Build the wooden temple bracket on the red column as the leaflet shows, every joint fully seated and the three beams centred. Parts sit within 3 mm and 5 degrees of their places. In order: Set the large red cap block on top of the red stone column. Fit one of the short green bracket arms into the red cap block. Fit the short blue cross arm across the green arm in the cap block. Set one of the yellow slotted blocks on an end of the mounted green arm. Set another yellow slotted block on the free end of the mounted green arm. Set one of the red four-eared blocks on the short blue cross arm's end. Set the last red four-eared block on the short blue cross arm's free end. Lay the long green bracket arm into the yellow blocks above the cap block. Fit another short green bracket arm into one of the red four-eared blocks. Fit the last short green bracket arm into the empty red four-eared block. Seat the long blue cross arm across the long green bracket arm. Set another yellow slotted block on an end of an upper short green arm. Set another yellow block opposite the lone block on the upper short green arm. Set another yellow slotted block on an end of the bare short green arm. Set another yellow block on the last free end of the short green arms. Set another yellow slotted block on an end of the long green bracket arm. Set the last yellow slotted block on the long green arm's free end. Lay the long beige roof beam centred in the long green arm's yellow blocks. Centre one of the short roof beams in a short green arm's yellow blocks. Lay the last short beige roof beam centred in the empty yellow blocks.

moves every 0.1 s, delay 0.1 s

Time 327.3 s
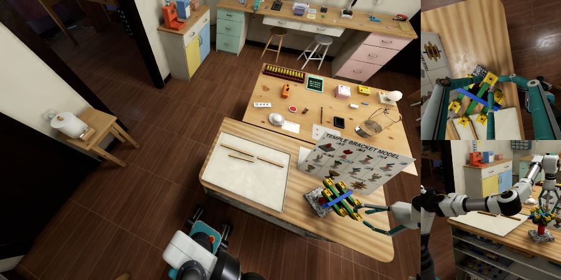C561 R666680251500600500409500458039t500473699i522513699m478513699e621639177

R450499541500491500500t500504499i494497499m505497499e502494516
R445499545500490500500t500501500i499499500m501500500e502491521
R442499547501490500500t500504499i495497499m505497499e501491524
R441499548500490500500t500499501i504502501m497502501
R440499549500490501500
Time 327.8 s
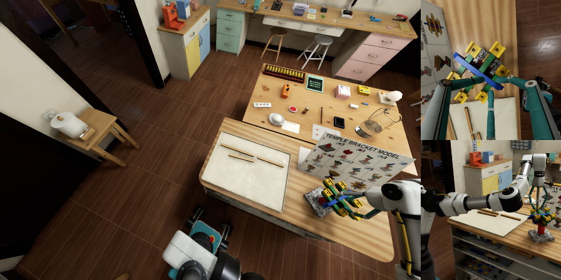C561 R649680266501600500414500449030t500477698i518510699m482510698e621636183

R440500549500490501500
R440502549500490501500e498490538
R441504548501490500500
R441509547501490500500
R442513547501490500500
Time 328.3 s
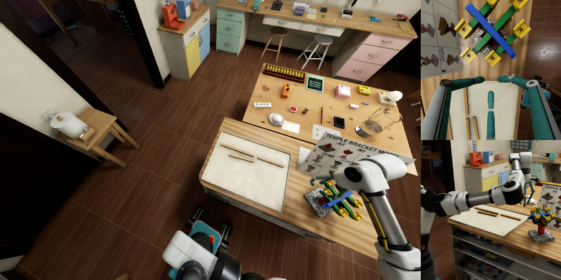C561 R625681287501600500423500437036t500476699i521512699m479512699e621632200

R443518547500490501500e493497544
R443521546500490501500
R444522546500490500500
R443522546501490500500
R444523546501490500500e485503551
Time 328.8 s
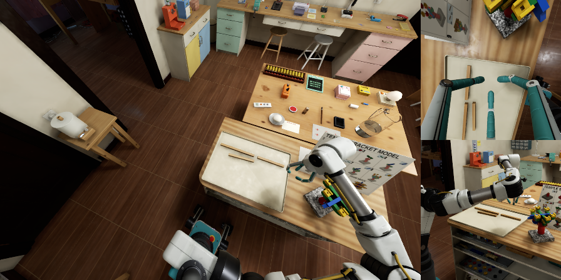C561 R607688303500600499431500428036t500476699i521512699m479512699e619631214

R443522546501490500500e483504550
R443523546501490500500e480504551
R443522546501490500500e477507553
R443523546500490500500e474509553
R444523546500490500500e471510552
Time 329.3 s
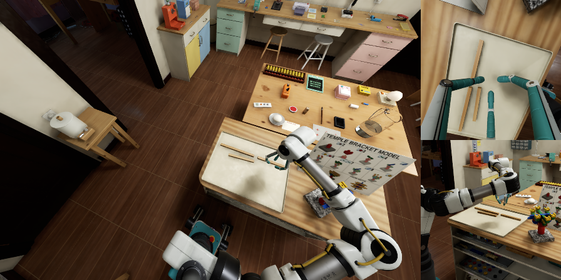C561 R586697321501600500441500419036t500476699i521512699m479512699e612631233

R444523547500490500500e467511553
R444523546501490500500e464512552
R443523546501490500500e461514551
R444523545501491500500e458515549
R449523541501492500500e459516544
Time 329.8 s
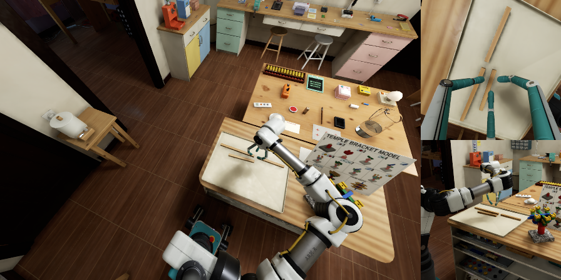C561 R563707340501600499454500411036t500476699i521512699m479512699e596636258

R455523536501493500500e462516537
R467521526501494500500
R479516516
R489510507
R495504503
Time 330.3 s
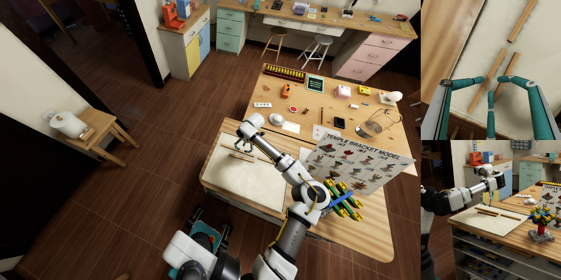C561 R550716352501600500461500408036t500476699i521512699m479512699e586641268

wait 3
R499499499
hold
R496501500
R493503501
R488508503
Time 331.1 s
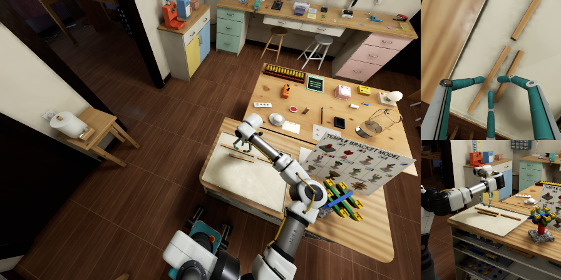C561 R549717353500600500461500408036t500476699i521512699m479512699e586641268

R484513504
R485519504
R489523503
R494524502
R496523500e498512503
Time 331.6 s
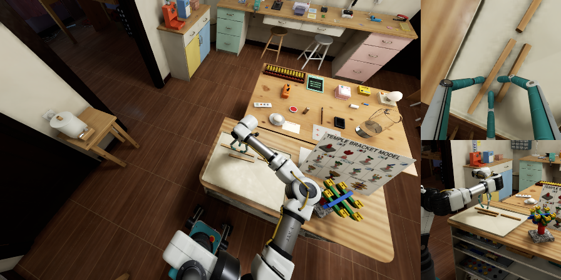C561 R545723354500600500461500408036t500476699i521512699m479512699e583645271

R498518500
R498511499
hold
hold
hold
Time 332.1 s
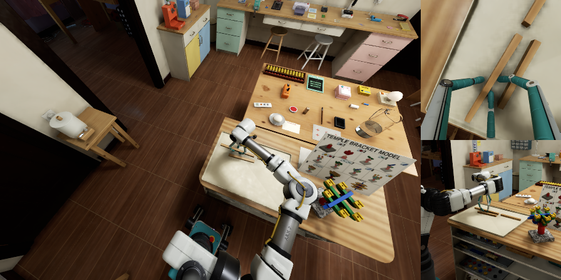C561 R544729354500600500461500408036t500476699i521512699m479512699e583647271

Rt500502500i498499500m502499500
Rt500505500i496498500m504498500
Ri496498500
Rt500505500i496498500m503498500
Rt500504500i496498500m503498500
Rt500504500i496497500m503498500
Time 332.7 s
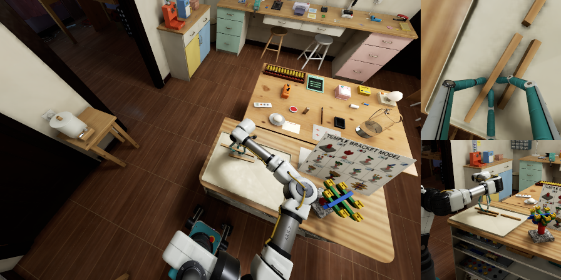C561 R544729354500600500461500408024t500482699i516510699m484510699e583647271

Rt500499500i496497500m504498500
Rt500499500i501500500m504497500
Rm504497500
Rm504497500
Rm504496500
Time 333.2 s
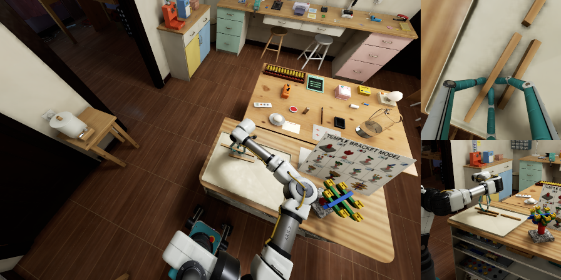C561 R544729354500600500461500408021t500481700i515509700m488508700e583647271

Rm505496500
Rt500504499i497498499m503497499
Rt500509497i491495497m507495496
Rt500512496i488492495m510492494
Ri492494497
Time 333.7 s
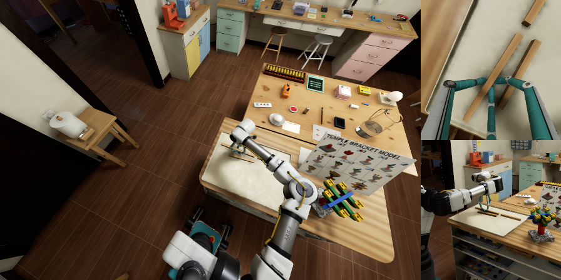C561 R544729354500600500461500408014t500482699i510507698m494507699e583647271

Rt500511497i497495499m506490497
Rt500510497m504490497
Ri498494499m503489498
hold
hold
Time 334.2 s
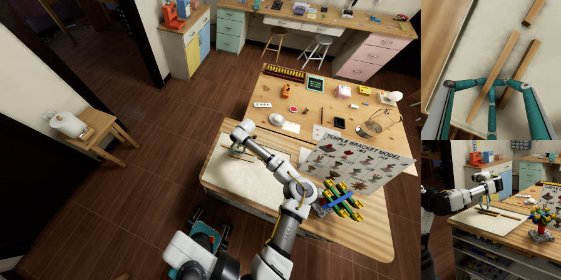C561 R544729354500600500461500408011t500482699i508506698m496506698e583647271

R499496500t500511497i499494499m502488497
R499492500
R499481500
R499472499i500495499m502489497
R499469499
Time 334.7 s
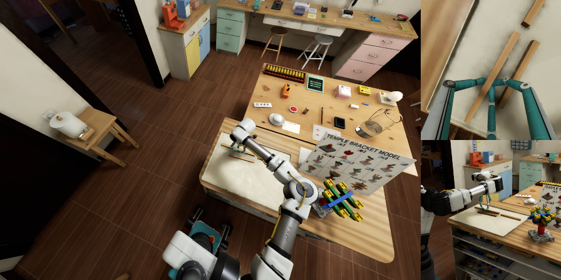C561 R544726354500600500461500408011t500481699i508505698m495505698e583645271

R498472499
R499481499i501494499
hold
hold
hold
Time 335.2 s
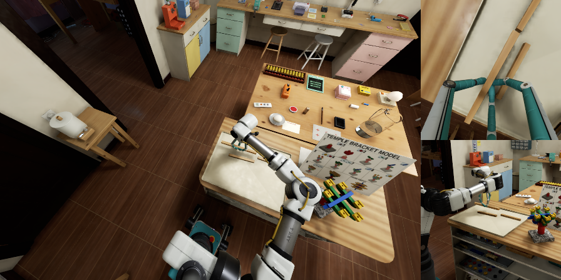C561 R544718354500600500461500408011t500481700i508505698m495505698e583642270

Rt500512496i501494499m501490498
hold
R498499500
hold
R501497498500501500500
R506493494500502500500e506496495
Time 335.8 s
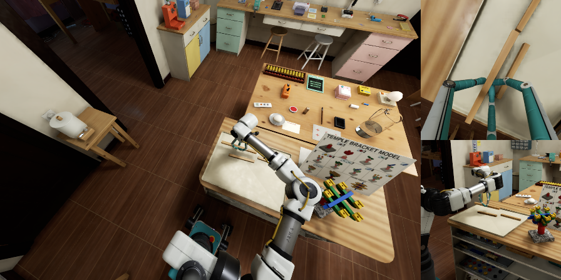C561 R544718354500600500461500408011t500481699i509505697m495505698e583642270

R516487486500504500500e515491488
R528479478500506500500e526487477
R540473469501508500500e536485468
R547468464501510500500e540484461
R551466460501511499500e541484456
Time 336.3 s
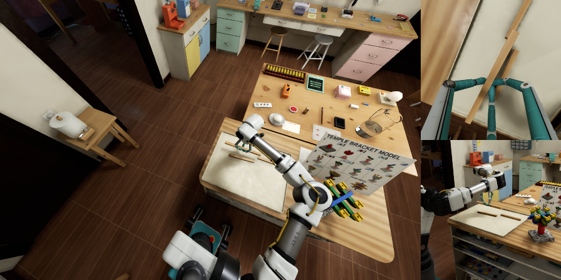C561 R553712348500600501455501411011t500481699i509505697m495505698e593637261

R553465459500511499500e538485455
R553465458500511499500e535486454
R554465458500511499500e532486453
R553465458500511499500
R553464458500511499500
